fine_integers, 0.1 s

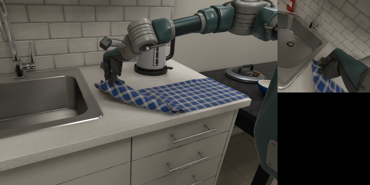R 590 202 89, 17 12 -98, 96 21 19, 0, tips 15 33 125, 23 48 125, 5 49 126, -13 47 122, -27 49 109. Camera -32 380 354, 81 -39 -44, -41 -91 3
58977,20199,8851,19079,24022,3075,27,1519,3289,12485,2251,4767,12483,467,4865,12628,-1258,4716,12197,-2713,4922,10875

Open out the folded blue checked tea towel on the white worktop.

57687,22917,5826,17827,24821,3649,0,1718,5385,11775,2008,3787,12085,487,4167,12273,-1257,4708,12196,-2747,4961,10873
